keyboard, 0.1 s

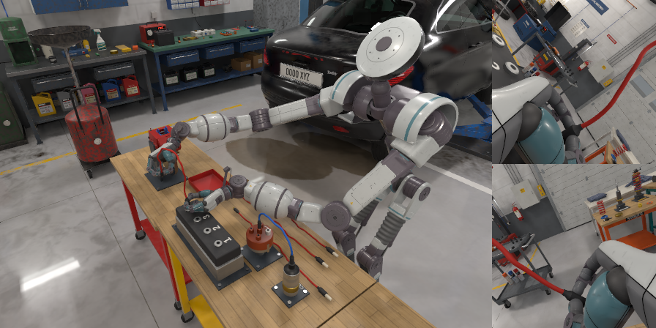R -408 787 1200, 21 60 -77, -96 0 -27, 0, tips 25 43 132, 27 70 135, 9 56 79. L -292 843 1074, -100 8 2, 2 1 100, 2, tips 25 -42 132, 27 -74 134, 9 -56 79. Base. Camera 1009, -2 52 85, 100 4 0

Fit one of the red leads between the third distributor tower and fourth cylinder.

L> f1 l1 x2
